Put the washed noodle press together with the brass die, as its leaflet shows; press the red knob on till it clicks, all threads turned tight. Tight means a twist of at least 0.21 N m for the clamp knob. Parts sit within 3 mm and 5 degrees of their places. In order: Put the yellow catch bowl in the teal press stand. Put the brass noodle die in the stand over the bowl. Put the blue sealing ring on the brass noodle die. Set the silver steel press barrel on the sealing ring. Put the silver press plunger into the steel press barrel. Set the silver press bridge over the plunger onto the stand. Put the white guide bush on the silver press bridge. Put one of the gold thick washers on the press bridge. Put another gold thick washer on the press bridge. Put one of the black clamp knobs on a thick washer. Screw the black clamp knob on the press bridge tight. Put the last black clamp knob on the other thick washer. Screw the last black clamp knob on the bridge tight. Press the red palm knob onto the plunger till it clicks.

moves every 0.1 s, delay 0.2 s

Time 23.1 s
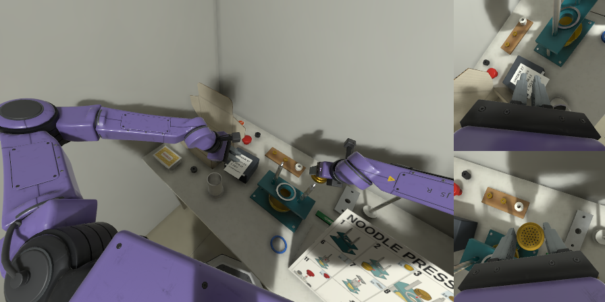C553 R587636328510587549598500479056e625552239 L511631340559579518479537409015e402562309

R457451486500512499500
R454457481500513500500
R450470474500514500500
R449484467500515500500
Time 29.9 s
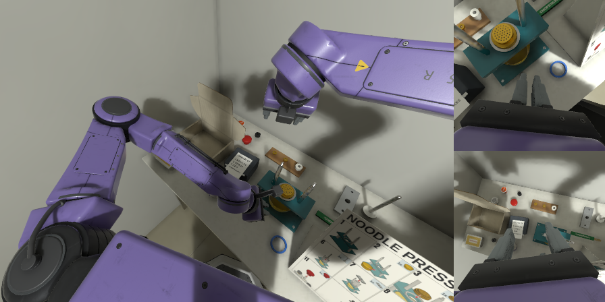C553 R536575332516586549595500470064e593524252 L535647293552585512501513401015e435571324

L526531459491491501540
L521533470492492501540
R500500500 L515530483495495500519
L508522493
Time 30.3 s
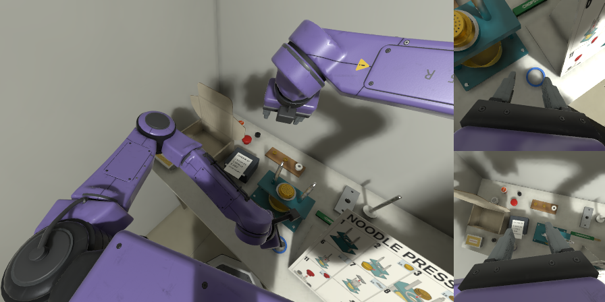C553 R536574332515586549595500470064e593524252 L545657277550586508511502401068e454581324

L504513498
hold
L501502500
hold
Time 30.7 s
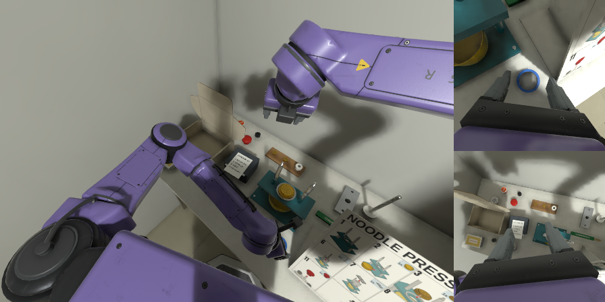C553 R536574332515586549595500470064e593524252 L548664274549587507514499401074e460589322

hold
hold
L501507501
L503515500
L505520500
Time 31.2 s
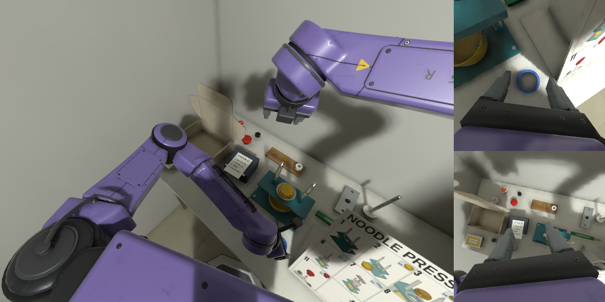C553 R536574332515586549595500470064e593524252 L548664274550587506514499401074e460589321

L505519500
L504513500
L502508500
hold
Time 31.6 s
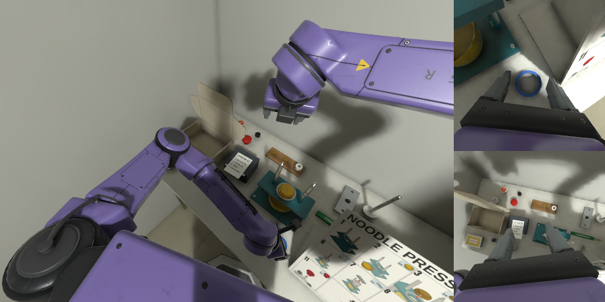C553 R536574332515586549595500470064e593524252 L550670274550587506514499401074e462593320

hold
hold
L500500500500500500460
L500500500500500500460
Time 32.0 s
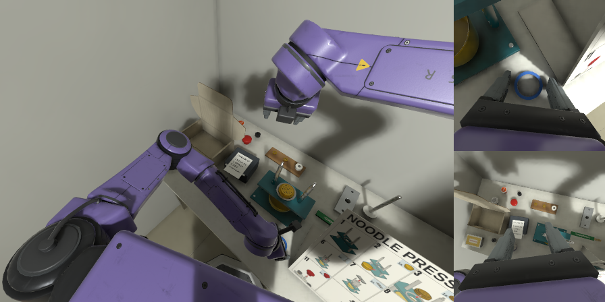C553 R536574332515586549595500470064e593524252 L550672274550587507514499401074e462594320

L500500500500500500460
L500499500500500500490
L500499500500500500490
L500499500500500500490
hold
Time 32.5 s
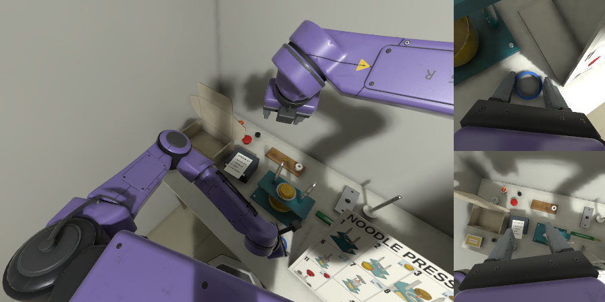C553 R536574332515586549595500470064e593524252 L550672274550587506514499401057e462594320

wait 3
L500491501
L499482502
L499471505500496500500
L498465509500492500500
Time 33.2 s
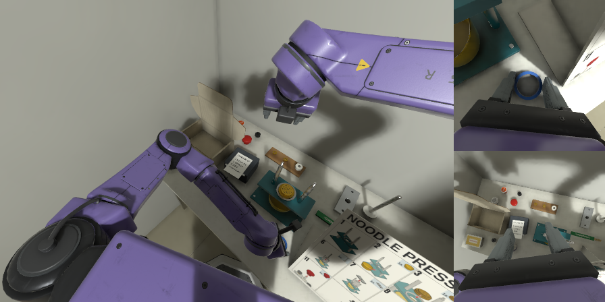C553 R536574332515586549595500470064e593524252 L550671274550587506514499401057e462594320

L498463515500486500500
L498463521500482500500
L497464527500479501500
L496463533501478501500
